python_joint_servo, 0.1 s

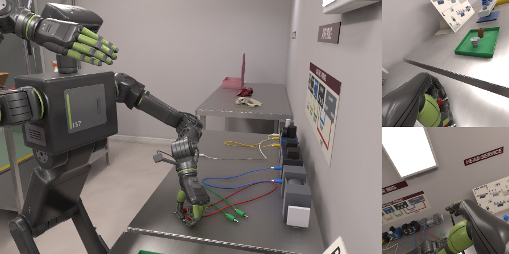R joints 101 63 -34 130 -84 82 -76, 334 -138 481, 21 80 -56, 98 -18 10, 96, tips 15 -12 123, 21 106 124, 4 106 125, -13 107 122, -28 104 102. L joints 56 27 -72 97 43 -57 54, 502 -18 -4, -10 -28 -96, -94 35 -1, 2, tips 18 -34 106, 19 -59 108, 6 -43 73, -10 -40 66, -22 -39 60. Torso joints 465. Base. Camera 941 -680 520, -51 81 -28, 85 53 0
right.servo_j([1.757, 1.103, -0.589, 2.277, -1.466, 1.431, -1.325])
right.gripper.move(0.096)
right.move_thumb(0.015, -0.012, 0.123)
right.move_index(0.021, 0.106, 0.124)
right.move_middle(0.004, 0.106, 0.125)
right.move_ring(-0.013, 0.107, 0.122)
right.move_little(-0.028, 0.104, 0.102)
left.servo_j([0.981, 0.467, -1.262, 1.699, 0.748, -0.999, 0.949])
left.gripper.move(0.002)
left.move_thumb(0.018, -0.034, 0.106)
left.move_index(0.019, -0.059, 0.108)
left.move_middle(0.006, -0.043, 0.073)
left.move_ring(-0.010, -0.040, 0.066)
left.move_little(-0.022, -0.039, 0.060)
torso.move(0.465)
base.move(0.000, 0.000, 0.000)

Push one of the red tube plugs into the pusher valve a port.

left.servo_j([0.979, 0.467, -1.263, 1.697, 0.749, -0.996, 0.948])
left.gripper.move(0.000)
left.move_thumb(0.018, -0.038, 0.106)
left.move_index(0.019, -0.056, 0.108)
left.move_middle(0.006, -0.044, 0.074)
left.move_little(-0.021, -0.039, 0.059)
base.move(0.000, 0.000, -0.001)
